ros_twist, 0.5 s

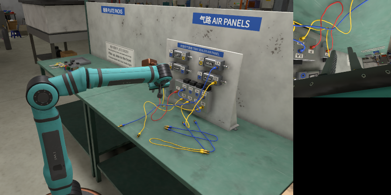R 609 230 1091, 10 72 -68, -99 5 -9, 28. Base. Camera 214 -944 1597, 25 88 -41, 96 -28 0

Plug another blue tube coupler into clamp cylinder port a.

twist: {linear: {x: -0.138, y: 0.044, z: -0.029}, angular: {x: -0.19, y: 0.00, z: 0.69}}
gripper: {position: 0.028}
cmd_vel: {linear: {x: 0.000, y: 0.000}, angular: {z: 0.000}}
